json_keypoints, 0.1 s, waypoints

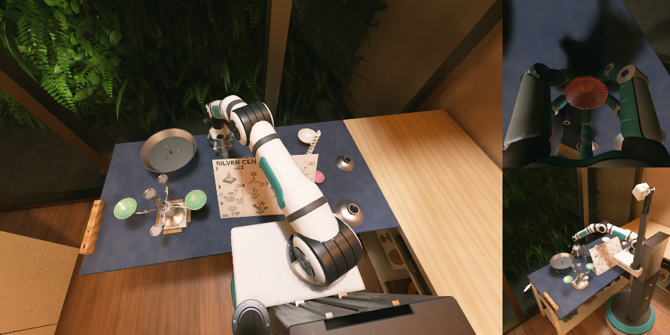R 709 242 36, 0 0 -100, -19 -98 0, 66, tips 0 -41 146, 39 -13 147, 24 33 147, -24 33 146, -40 -13 146. Base. Camera 12 179 896, 52 -8 -85, -14 -99 0
{"arm": {"points": [708.8, 242.0, 156.3, 717.1, 284.6, 36.3, 700.4, 199.8, 36.2], "thumb": [0.0, -41.4, 146.3], "index": [39.0, -12.7, 146.6], "middle": [24.2, 33.0, 146.6], "ring": [-24.2, 33.4, 146.4], "little": [-39.7, -13.2, 146.3]}, "base": [0.0, 0.0, 0.000]}

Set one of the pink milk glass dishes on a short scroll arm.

{"arm": {"points": [708.0, 241.7, 158.9, 714.9, 275.4, 39.1, 702.5, 209.2, 38.7], "thumb": [0.0, -38.4, 145.3], "index": [34.0, -10.7, 145.5], "middle": [21.2, 29.0, 145.6], "ring": [-21.2, 29.4, 145.4], "little": [-36.5, -11.8, 145.3]}, "base": [-0.1, 0.0, 0.000]}
